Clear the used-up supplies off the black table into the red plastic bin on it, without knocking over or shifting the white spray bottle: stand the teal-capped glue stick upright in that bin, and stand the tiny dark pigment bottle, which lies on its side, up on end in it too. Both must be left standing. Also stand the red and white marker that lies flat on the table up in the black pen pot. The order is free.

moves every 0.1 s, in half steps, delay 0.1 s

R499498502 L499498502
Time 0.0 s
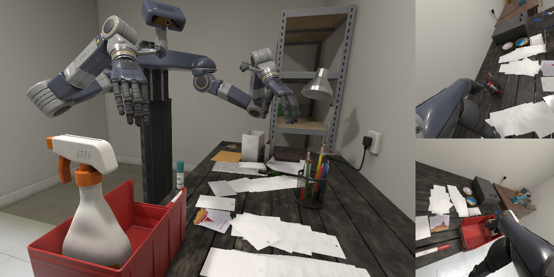C513 R458517378500600500548500412096t515488623i521606624m504606625r487607622l472604602e381509413 L560522432500600500452500588096t515512623i521394624m504394625r487393622l472396602e563518515

R499494502 L499494502
R499482502e503484500 L499482502e498484499
R499466502e500468500 L499466502e500466500
R498454503e501456498 L499452502e501456498
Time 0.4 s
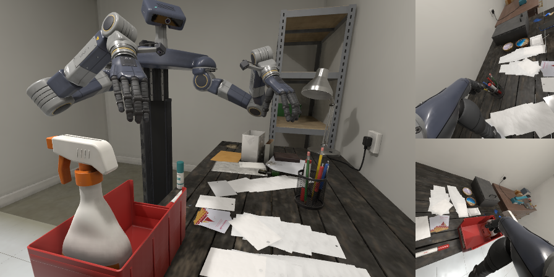C513 R458514378500600500548500412096t515488623i521606624m504606625r487607622l472604602e381508413 L560519432500600500452500588096t515512623i521394624m504394625r487393622l472396602e563517515

R498448503e504454498 L498448503e502454494
R499452502e504456498 L499454502e501456496
R499460502e503460500 L499460502e498462499
R499460502e502460501 L499458502e498460499
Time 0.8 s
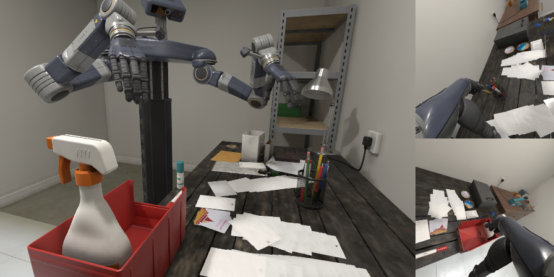C513 R458504378500600500548500412096t515488623i521606624m504606625r487607622l472604602e381498412 L560509432500600500452500588096t515512623i521394624m504394625r487393622l472396602e563507515

R499456502e500456500 L499456502e500456500
R499456502e501456498 L499456502e500456500
R499462502e500462500 L498462503e500462500
R500476503e499472502 L499476502e498472503
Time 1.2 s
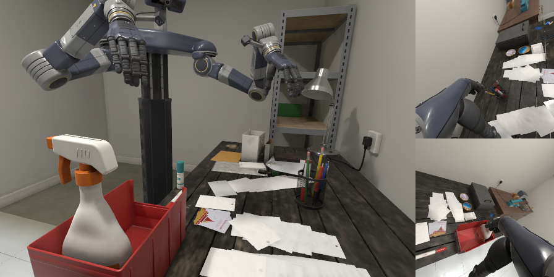C513 R458495378500600500548500412096t515488623i521606624m504606625r487607622l472604602e381489412 L560500432500600500452500588096t515512623i521394624m504394625r487393622l472396602e563498515

hold
R499498502 L499498502
hold
hold
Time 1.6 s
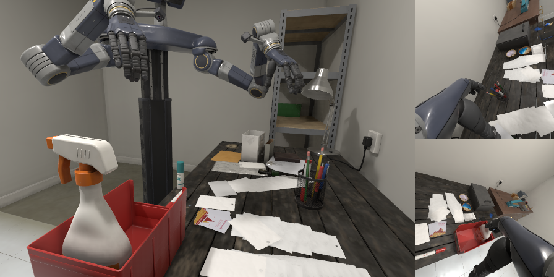C513 R458493378500600500548500412096t515488623i521606624m504606625r487607622l472604602e381485413 L560499432500600500452500588096t515512623i521394624m504394625r487393622l472396602e563494516

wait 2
Ri501500500r500495501
Rm501500500r500472499l501485506
Ri502500500m502500500r501440477l505454502
Rr502443452l507438477
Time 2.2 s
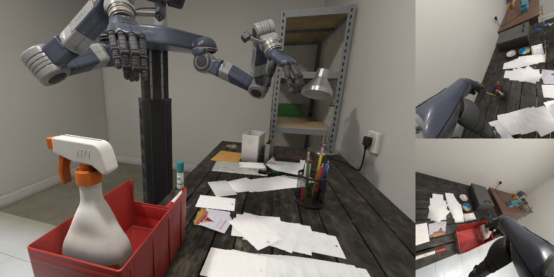C513 R458493378500600500548500412096t515488623i522605624m505606625r486585622l473594607e381485413 L560498432500600500452500588096t515512623i521394624m504394625r487393622l472396602e563494515

Rr506470449l506456454
Rr502494471l504484459
Rr500500490
Rr500500497l501500495
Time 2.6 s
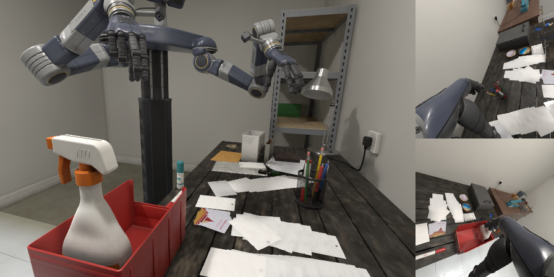C513 R458493378500600500548500412096t515488623i523606624m506606625r491540568l478538563e381485413 L560498432500600500452500588096t515512623i521394624m504394625r487393622l472396602e563494515

Rl501501498
Li499500500m500513500r500505501
Li497500500m500539491r500528499l501515506
Li495500500m501556468r501559478l505546502
Li495500500m502544454r502557452l507562477
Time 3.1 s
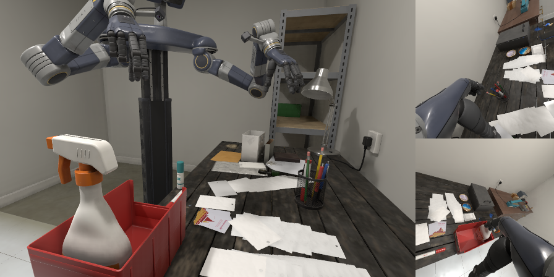C513 R458493378500600500548500412096t515488623i523606624m506606625r490540566l479539560e381485413 L560498432500600500452500588093t515512623i520394624m504413624r487404623l472400604e563494515

Lm502520462r503531449l505544453
Ll502516461
Lm500501494l500500480
hold
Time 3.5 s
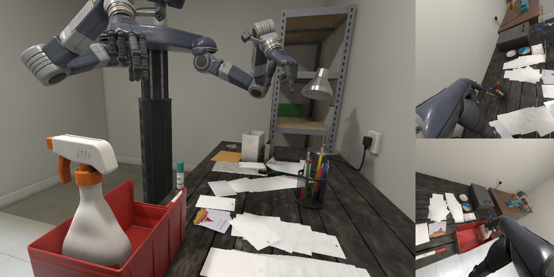C513 R458493378500600500548500412096t515488623i523606624m506606625r490540566l479539560e381485413 L560498432500600500452500588072t515512623i515395624m506456578r490460572l478462571e563494515

Lt500498501i500506502m500500499r500500499l501500497
L499514509500506497500t500489502i500516502
L496534517501514496500t500488501i500516501
L494554525499522494500t500487501i500511500
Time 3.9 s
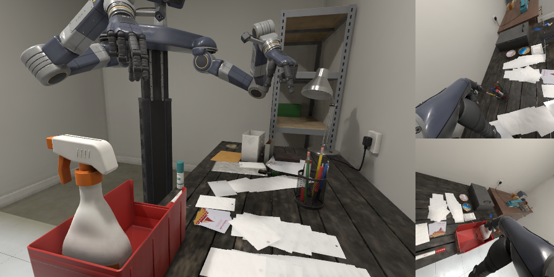C513 R458493378500600500548500412096t515488623i523606624m506606625r490540566l479539560e381485413 L560499432501600500454500589065t515509624i515402626m506456574r490460566l479461560e562495516

L494568530500528493500t500492500i500510500
L493576534500530493500i500511500
L492578536500532490500t500497498i500510499e468556563
L494580537500534490500t500491499e463552564
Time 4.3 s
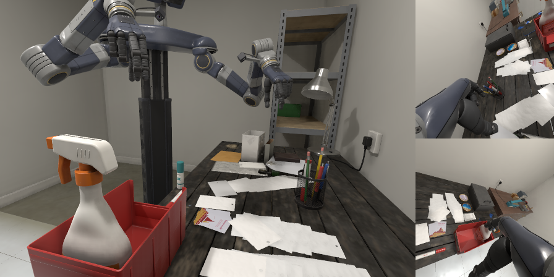C513 R458493378500600500548500412096t515488623i523606624m506606625r490540566l479539560e381485413 L559514438506600500472502596043t515496625i515419626m506456574r490460566l479461560e558507527

L494582537500534490500t500489500i500504500e455550561
L492582536500532493500t500488500e451548556
L492582536500532493500t500495500i501507500r500500499e450544551
L494582537500534490500t500501500i500501500r501500500e450538548
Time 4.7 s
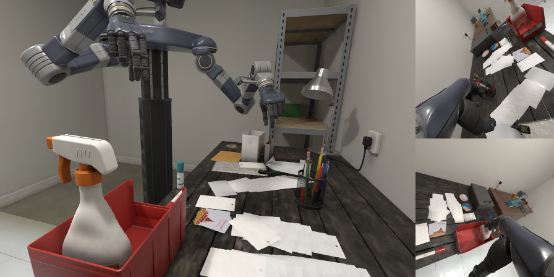C513 R458493378500600500548500412096t515488623i523606624m506606625r490540566l479539560e381485413 L558532446513599497497503600029t515485624i515426625m506456574r490460566l479461560e548518541

L494582537500534490500t500498500i500502500e449532545
L494580537500534490500i500497500e449526538
L494580537500532490500i500498500e453520533
L493576534501530491500r499500500
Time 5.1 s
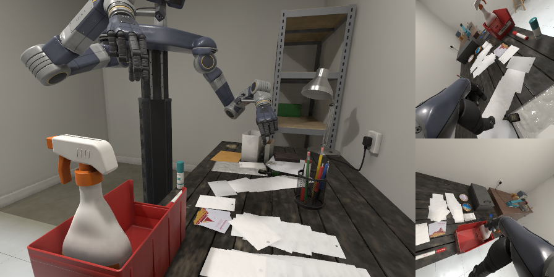C513 R458493378500600500548500412096t515488623i523606624m506606625r490540566l479539560e381485413 L557548452518598494519503598025t515483624i515428625m506456574r491460566l479461560e537526551

L494570530501528491500
L496556527500524493500
L498542520501518496500
L498522510500510497500
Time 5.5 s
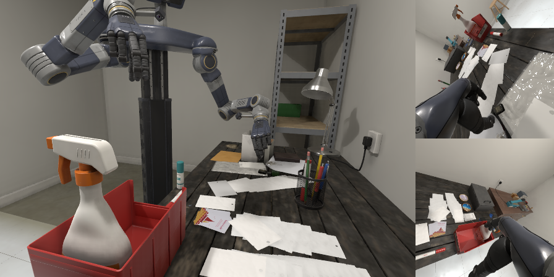C513 R458493378500600500548500412096t515488623i523606624m506606625r490540566l479539560e381485413 L556564459522597489540501592024t515481624i516426625m506456574r490460566l479461560e529529557

L498506506
hold
hold
hold
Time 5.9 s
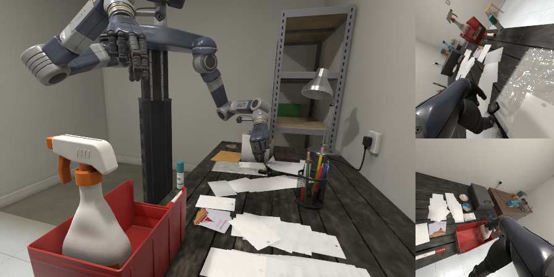C513 R458493378500600500548500412096t515488623i523606624m506606625r490540566l479539560e381485413 L556568461523596488546500589024t515481624i516426625m506456574r490460566l479461560e527529558

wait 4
L495514497502504501500
L494532488502506501500
L499542484500506500500
L505544486
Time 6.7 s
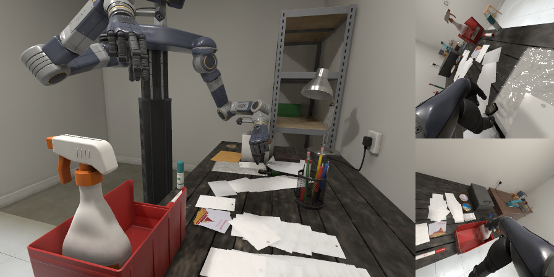C513 R458493378500600500548500412096t515488623i523606624m506606625r490540566l479539560e381485413 L555571459522597488548500588024t515481624i516426625m506456574r490460566l479461560e528529556

L509538491500502500500
L509528494
L507514497
L500504500
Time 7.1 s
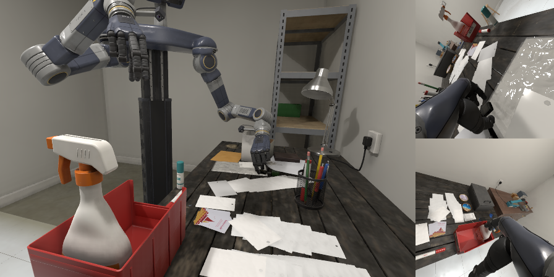C513 R458493378500600500548500412096t515488623i523606624m506606625r490540566l479539560e381485413 L557579457522597488549500587024t515481624i516426625m506456574r490460566l479461560e529530554

hold
hold
R509502509t500504501i500493501m500496500 Lt500496500i499504500
R517506514500500503500t500512501i500485501m500488500 Lt500495500
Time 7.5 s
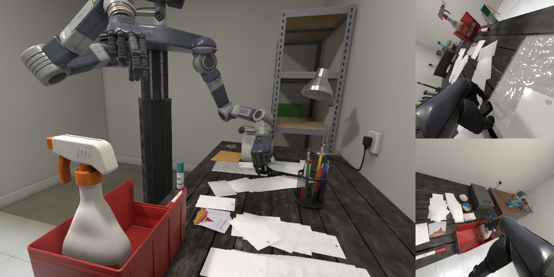C513 R458493378500600500548500412096t515488623i523606624m506606625r490540566l479539560e381485413 L557580456522597488549500587024t515481624i516426625m506456574r490460566l479461560e529530553

R520508517i501486500m500488500 Li500505500
R522506518t500513500i501489500m500488500 Lt500495500i500505500
R525508520500500503500t500512500i500488500m500488500 L499500502500502500500t501495500i500505500
R530510523t500513500i500487500m501488500 Lt501495500i500505500
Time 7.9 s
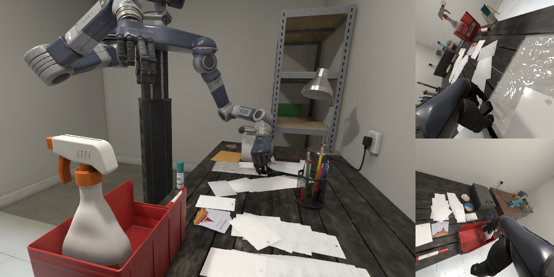C513 R461494380499600501548501412078t515499624i524590625m506594625r490540566l479539560e384485412 L557580456522597488549499587019t514478624i515431625m506456574r490460566l479461560e529530553

R533512526500500503500t500513500i500488500m501488500 Lt501495500i500505500
R535512527502500504500t500511500i500495500m500488500 Lt501495500i501505500
R535512527501500506500t500503500i500497500m500495500 Lt501495500i501505500
R535512527t500502500m500496500 Lt501497499i500503499
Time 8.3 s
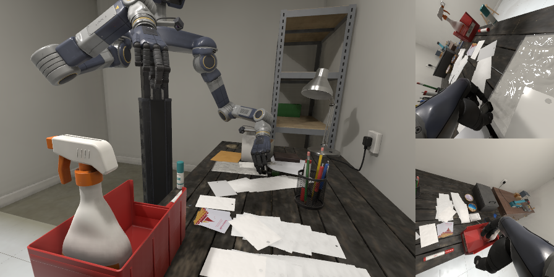C513 R469497386496600502547503412044t515517624i524574625m507577625r490540566l479539560e391485410 L557580456523597488550499587011t514473625i515437626m506456574r490460566l479461560e529530553

R535514527500500503500t500499500m500499500e535492495 Lt501491498i501509497m500500498r500500498l500499499
R537514528502500504500t500506499i500496499m500496499r500500499l500500499e535490495 L498498503500502500500t502486496i502515495m500500497r500500497l501500497
R537512528502500504500t500501500i500499500m500499500 L493476503t502484495i503516494m500500497l501500497
R537514528500500503500t500507499i499497500m500496499l500500499 L486452502500498500500t503484495i503516494m500500497r500500497l501500497
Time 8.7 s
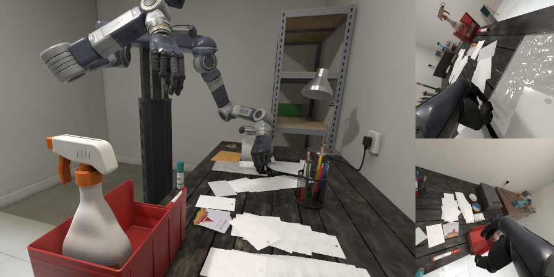C513 R477500391493600502547506412039t515519624i524572625m506573625r490540566l479539560e398484409 L557580456522597488551499586009t514471624i515438625m506456572r490460564l479461558e529529553

R537514528499500504500t500500501i500501500m500501500l500500501 L478426497498496496500t501489497i501511497m500500497r500500497e508494510
R535512527r500500501l500500501 L469416493495496489500t501493498i500507498m500500497r500500497l500500498e508494510
R535512527500500503500i500502500 L459426486492496480500m500500497r500500497l500500498e489504505
R535512527502500504500t500499500 L453444477488496472500m500500497l500499498
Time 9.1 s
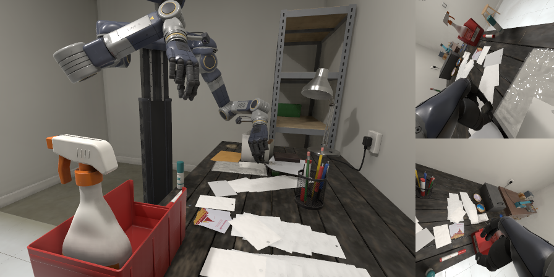C513 R485504397490599503547507412035t515522625i524572625m506572625r491540566l479539560e407483409 L553566456526596487549499587009t515472624i515438625m506456569r490460561l479461555e530528555

R535514527502500504500 L453460470486496468500t501491499i501508498m500500497r500499498
R535514527500502503500 L457470470485494465500t501492499i501507498m500500497l500499499
R537514528500500503500 L457474470485494465500r500499499l500499499e461518493
R537514528502500504500 L457474470485494465500r500498499e486508495
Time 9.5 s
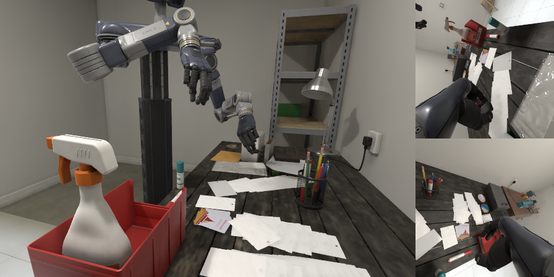C513 R494507403487599504546510412037t515521625i523573625m506573625r491540566l479539560e416483410 L544556449548585479545497589010t515472625i515438625m507456565r490460558l478460553e522533555

R537512528501500506500 L459476471487494466500e503502492
R537512528 L459476471487496466500e508502486
R535514527500500503500 L457476470485496465500e507504480
R535514527500500503500 L457476470485496465500e502508472
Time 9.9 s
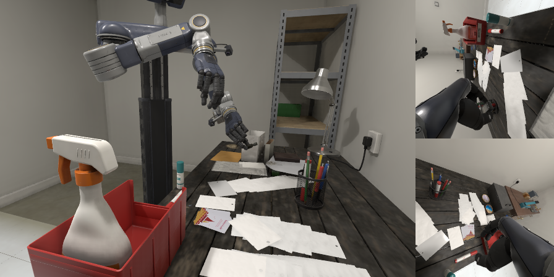C513 R502510409483598505546512412037t515521625i523573625m506573625r491540566l479539560e426482412 L536550443568568473540495591010t515472625i515438625m507456564r490458557l478459552e520534553

R535512527500500503500 L460476470485494465500e485514470
R532512527500500503500 L462476471485494465500e466518469
R531512526500500503500 L460476470485494465500
R532512525500500503500 L460476470485496465500
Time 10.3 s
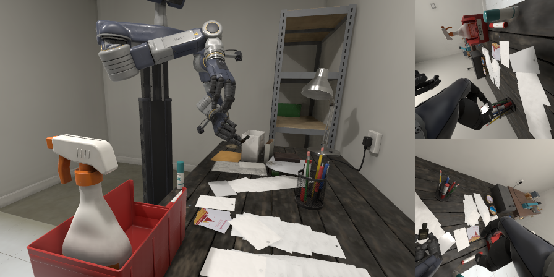C513 R509512413481598506546514412037t515521625i523573625m506573625r491540566l479539560e434482416 L529545436582549470536496593010t515472625i515438625m507456564r490458557l478459552e517536547

R530510523500500503500 L460476470485496465500
R527510521500500503500e529492515 L462478471485494465500
R522508518 L463478472485494465500t500491498i501508498
R517506514502500501500 L465480473487496469500t500492498
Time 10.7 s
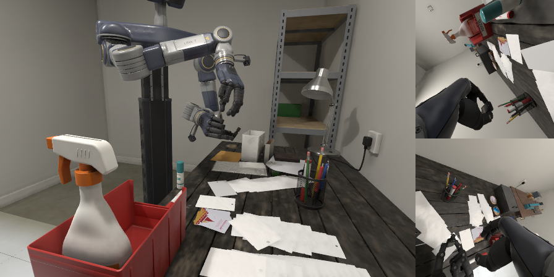C513 R516516419478597506545516412037t515521625i523573625m506573625r491540566l479539560e442481420 L520539429593520470531498595010t515472625i515438625m507456564r490458557l478459552e506540540

R514504512 L473484479490498476500t501491498
R512504514499500502500 L480488486493498483500t501492498m500499500
hold
R502500504500500500500 L497498500498500496500
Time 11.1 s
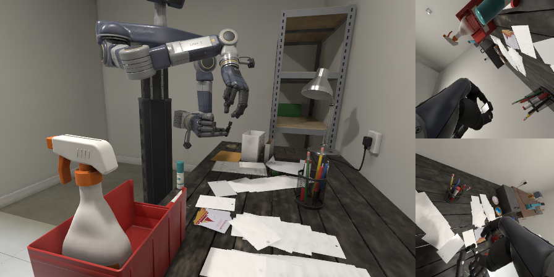C513 R520517421477597507545517412037t515521625i523573625m506573625r491540566l479539560e446480422 L514535424596500472528500596010t514472625i515438626m507456564r490458557l478459552e495541537

hold
hold
L499498502
hold
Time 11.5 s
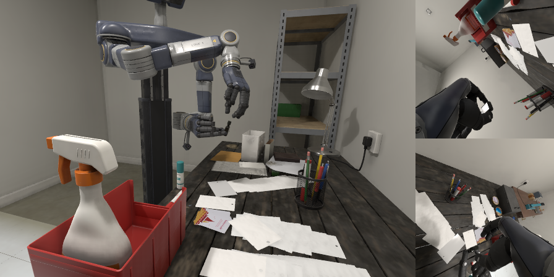C513 R520517422477597507545517412037t515521625i523573625m506573625r491540566l479539560e446480422 L514534424596499472528500596010t514472624i515438626m507455564r490458557l478459552e495541537

R498498503
hold
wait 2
R492516504t500506499i500496500m500496500
R488532506
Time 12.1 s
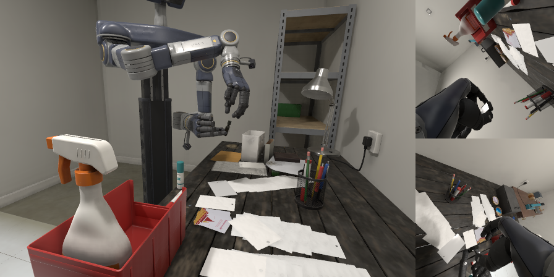C513 R520517422477597507545517412037t515521625i523572625m506573625r491540566l479539560e446480422 L514534424596499472528500596010t514472624i515438626m507455564r490458557l478459552e495541537

R488538506t500505500i500496500m500496500
R491532506t500503500i500496500m500496500
R494518505t500503500i500496500m500496500
R496506502t500503500i500496500m500496500
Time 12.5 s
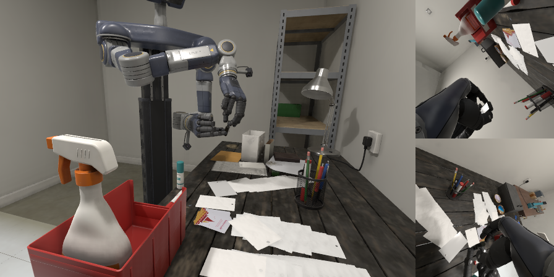C513 R518525423476597507545517412025t515527624i523567625m506567625r491540566l479539560e444485422 L514534424596499472528500596010t514472624i515438626m507455564r490458557l478459552e495541537

Rt500503500i500496500m500496500
R499498502498502499500t500503500i500496500m500496500
R499498502t500503500i500496500m500496500
Rt500503500i500496500m500496500
